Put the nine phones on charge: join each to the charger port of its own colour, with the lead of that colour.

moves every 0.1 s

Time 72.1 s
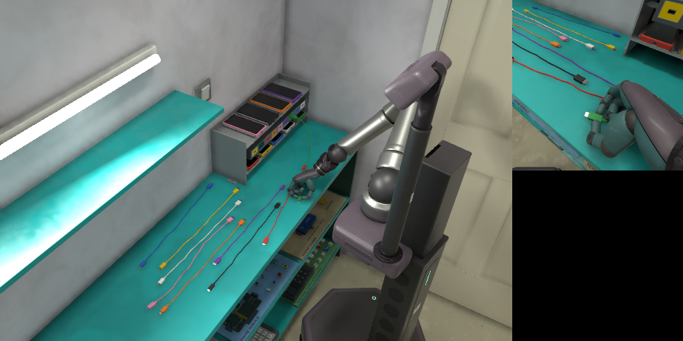C540 R547841616487588454404500527003t519533606i518558607m506543574r490540566l479539560e642735633

Rt499503498i500497498m500501499r500500499l500500499
Rt500508496i502492496m500500497r500500497l500500497
Rt500513494i502488494
R501500499m500500497r500500497l501500497
R501496499t500513494i502488494m500500497r500500497
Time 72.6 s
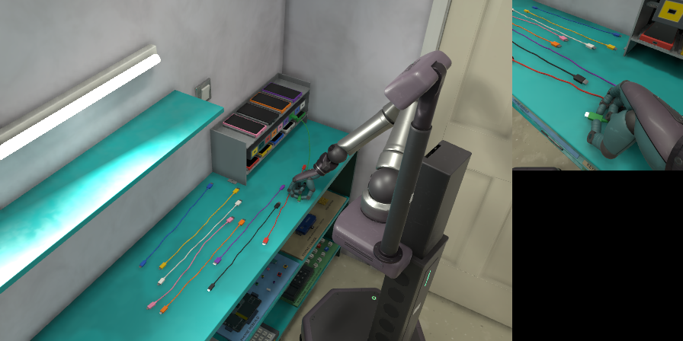C540 R546841616487588454404500527002t519534605i518558607m506543571r490540563l479539557e642735633

R502488501m500500497r500500497l501500498
R503476505500502500500i503487493m500500497r500500497l500500498
R506469513500506500500t501509495i502490494m500500497r500500497l500500498
R511470524500513500500t500505498i501494497m500500497l500500498
R515477534500519500500m500500497r499501498l500501498
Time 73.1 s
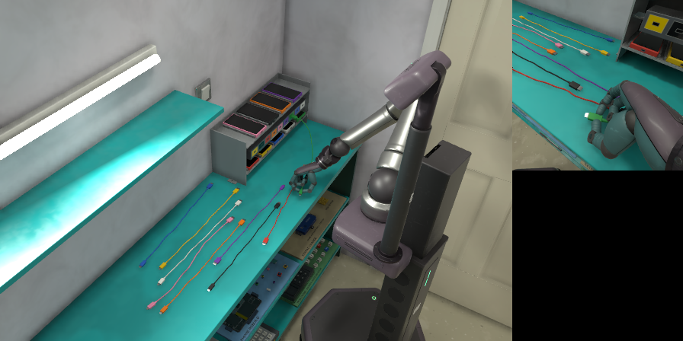C540 R548833619484588455405500532001t518534606i518558608m506543566r491540559l479539553e645727627

R518483541499523500500m500500497
R519488545500524500500m500501498l500501499
R520490547500525500500r500501499l500501499
R520491547500525501500
R519491547500525501500
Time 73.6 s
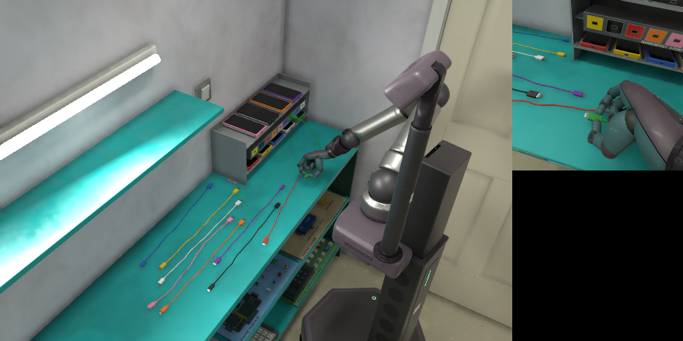C540 R555828637470588462421500561002t518534606i518558608m506544563r490541557l478541551e653723619

R518492546500525500500t501505498m500501499r500502499l500501499
R517492546500525500500
R516493547500526500500
R515494547500526500500
R514494548501525500500
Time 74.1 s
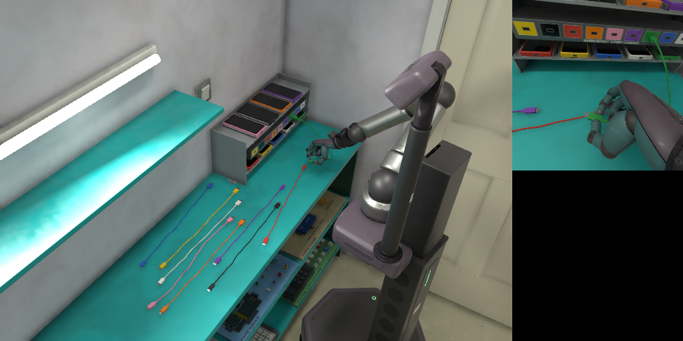C540 R562825656458587474447500585002t519534606i518558608m506545562r490543556l478542551e655721615

R512495548501525500500
R511495548500525500500
R510496549500525500500
R508496550500525500500
R507497551501525500500
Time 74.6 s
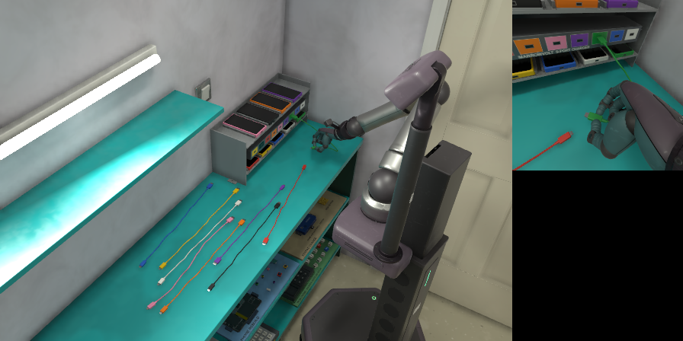C540 R566823677452587489479500598002t519534606i518558608m506545562r490543556l478542551e649719617

R506497552501525499500e471496514
R505498552501525499500e467496515
R504498552500525499500
R504499551500526500500t500506497i501493496
R503499551500526500500
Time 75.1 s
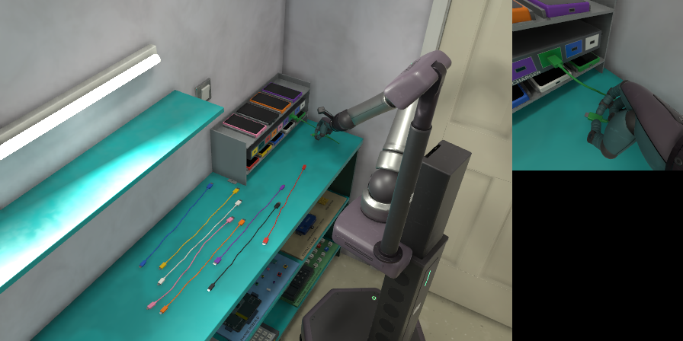C540 R568823699452587506513500599002t519534606i518558608m506545562r490543556l478542551e636717623

R503499550501526500500
R502499550501525500500t500509496i502491495e456506516
R500500549501525500500t500511495i502489494e459512517
R495502546500522500500t501512494i503488493e464517519
R487505539500516499500t501513493i503487492e470522520
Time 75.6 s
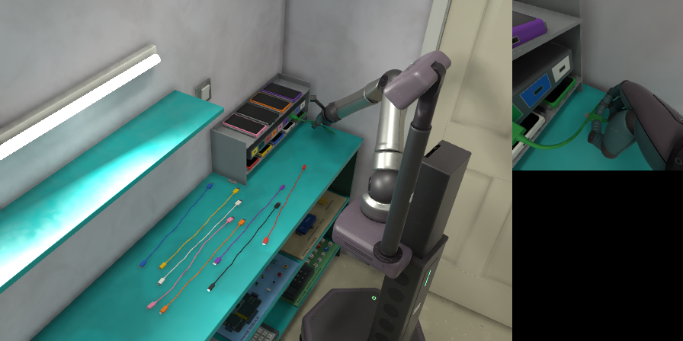C540 R569823720456587523546500589002t518535606i521557608m506545562r490543556l478542551e619720630

R484507529500509499500t501514493i501486492
R487506517t501511495i498489494
Rt501507497i501492496
hold
hold
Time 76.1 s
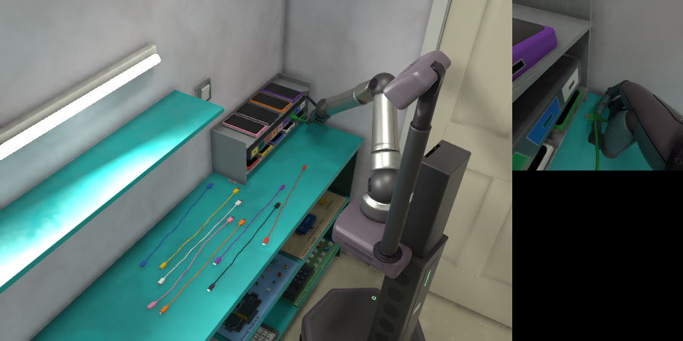C540 R565826728459587526553500585002t517534607i518557609m506545562r490543556l478542551e613725634

hold
hold
hold
hold
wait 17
R494497503501503500500
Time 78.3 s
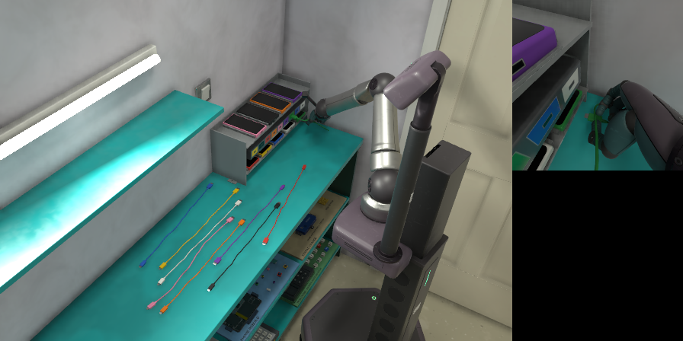C540 R565825728459587526553500585002t517534607i518557609m506545562r490543556l478542551e613725634

R489495507502505500500
R487496508
R489497506501503499500
R493499504
R494498502
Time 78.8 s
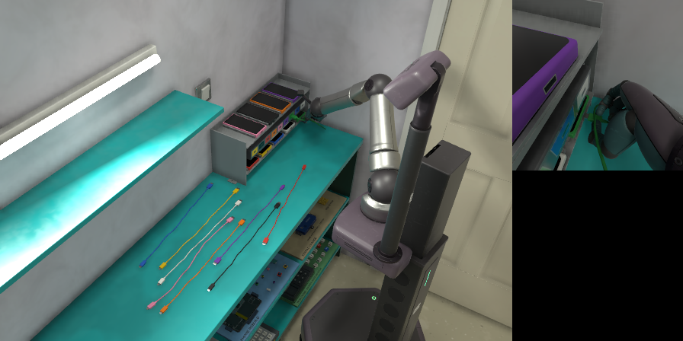C540 R561825731461587529557498582002t517534607i518557609m506545562r490543556l478542551e610727636

R496499501
R497499500
hold
hold
hold
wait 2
